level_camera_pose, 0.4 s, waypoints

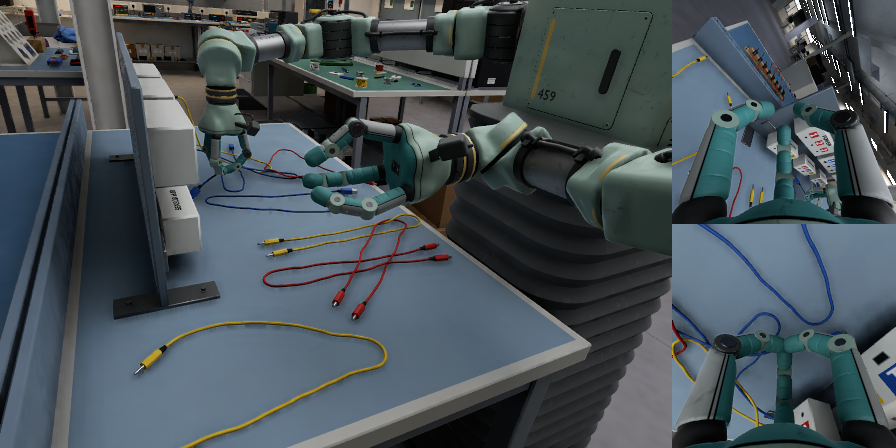R -216 338 868, 0 100 0, -91 0 -41, 0, tips 0 -7 134, 7 4 134, -8 5 134. L -5 168 439, -95 10 -30, -10 -99 -3, 26, tips 0 21 147, 18 -11 147, -19 -11 147. Base. Camera 384, 4 46 89, 100 -8 0
R446584467500600500409500459000t500500500i500500500m500500500 L499542360405510470490401497026t500500500i500500500m500500500 B500500500

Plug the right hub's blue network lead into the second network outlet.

R466584476500600500401500486000t500511492i487493489m514491488 L499542360405510470490401497027
